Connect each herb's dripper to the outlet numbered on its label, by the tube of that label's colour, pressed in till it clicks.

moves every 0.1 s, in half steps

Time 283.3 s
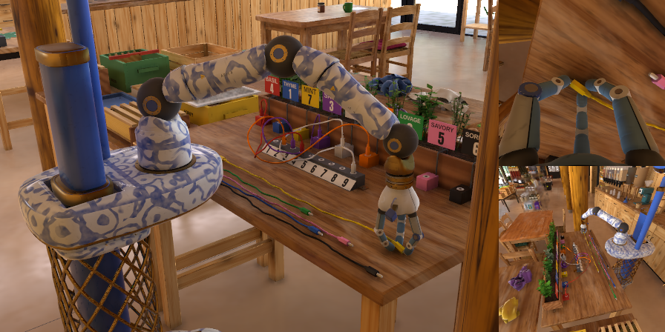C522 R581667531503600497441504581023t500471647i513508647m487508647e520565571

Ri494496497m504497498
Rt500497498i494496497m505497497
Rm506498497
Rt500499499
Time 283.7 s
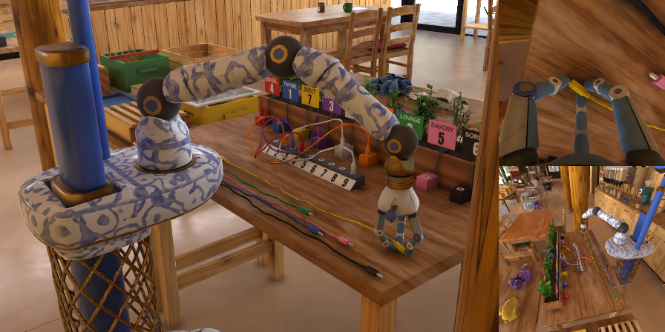C522 R581668531502600497441504581022t500468645i512506646m488506646e520565571

hold
R500502500499500498500
R498502501488500492500
R497500503477500483500
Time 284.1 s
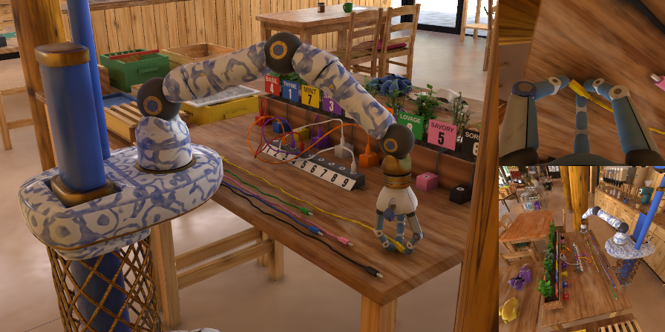C522 R581668531506599491441511580022t500468645i511505646m488506646e520563573

R495498504470500478500t500502502i501502501m500502501e488452545
R494498505470500478500i502504502m501503501
R495498507469500479500i501506502m502503501e491470550
R497498508469500479500i501506502m503503501
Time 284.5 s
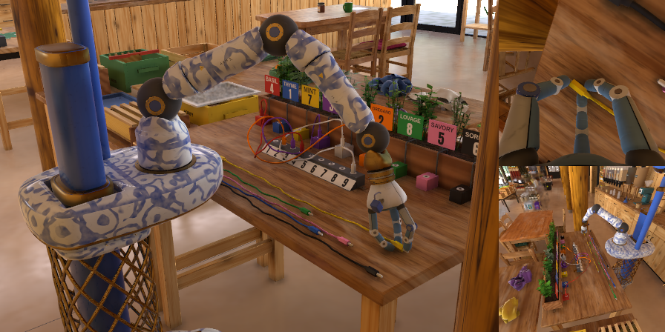C522 R580667531522593470445537575022t500470647i512507647m488507647e518554583

R495500507470500478500i500506501
R495502507470500478500t500499500
R494502505469500479500i498503500m502499499
R495502504468502478500i497501499m500498499
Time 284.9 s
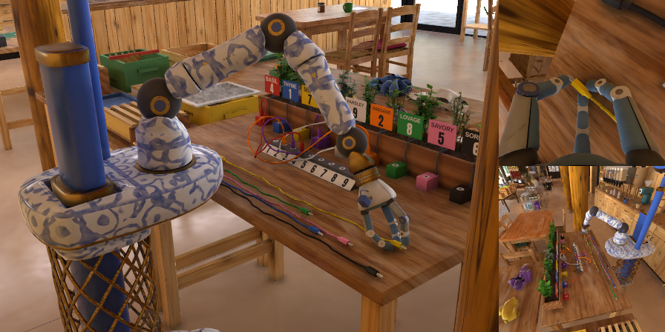C522 R580667532536580452453560565024t500470647i512509647m489508648e518556599

R495502504468502478500i497498499m498498499
R498500504468500478500i497496498m497498499
R498500504468500478500i498494498
R498498504470500478500i499495499
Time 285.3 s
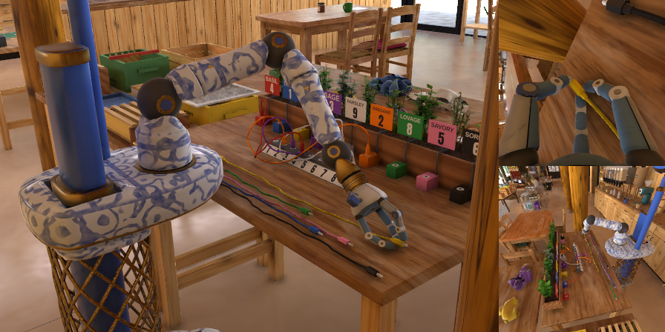C522 R580666532547561436464579549022t500469647i510505646m486506647e518570620

R500498503480500486500i501499500m502500500
Ri502502501m502501500
hold
hold
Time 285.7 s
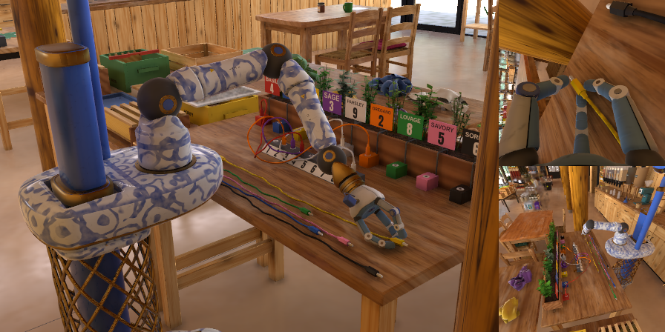C522 R580666532549555432468584544023t500469647i512506646m487507647e516579628

Rm501500500
hold
hold
Rt500503500i498499500m503499500
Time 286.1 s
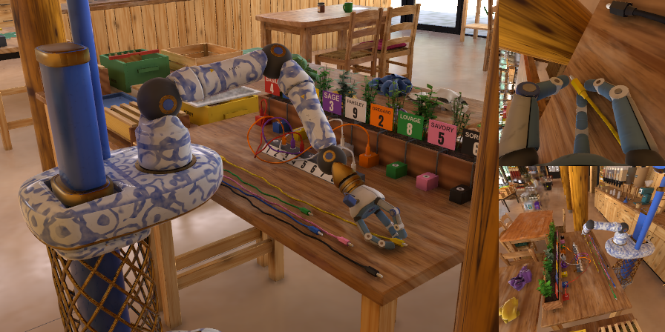C522 R580666532549555432468584544023t500469647i512506646m488507647e516579628

Rt500505500i496498500m505497500
Rt500505500
Rt500505500i500501500m501500499
Rt500505500i500501499
